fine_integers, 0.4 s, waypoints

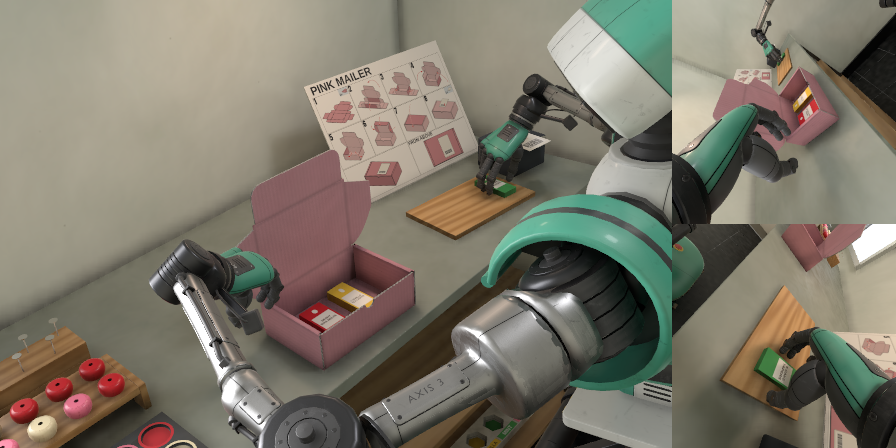R 481 -562 31, 19 -5 -98, 27 96 0, 61, tips 15 9 125, 24 85 125, 6 85 125, -10 40 66, -21 39 60. L 518 207 167, 35 -20 -92, 11 98 -17, 36, tips 15 -21 124, 24 -72 125, 6 -73 125, -10 -40 66, -21 -39 59. Base. Camera -145 805 808, 55 -67 -50, -81 -59 -9
48065,-56227,3138,4007,29152,-329,6138,1485,866,12455,2370,8482,12531,614,8527,12548,-985,4021,6612,-2100,3877,5984,51761,20659,16740,1114,27624,-2688,3584,1485,-2143,12423,2363,-7197,12529,608,-7257,12532,-955,-4013,6605,-2138,-3860,5934,0,0,0

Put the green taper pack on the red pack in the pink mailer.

48087,-56218,3165,4007,29156,-339,4812,1488,1509,12455,2368,7720,12531,611,7771,12553,-995,4049,6548,-2152,3969,5920,51827,20704,16776,1113,27625,-2687,3621,1503,-2186,12448,2362,-7215,12532,605,-7273,12537,-963,-4048,6515,-2099,-3851,5897,16,-17,3
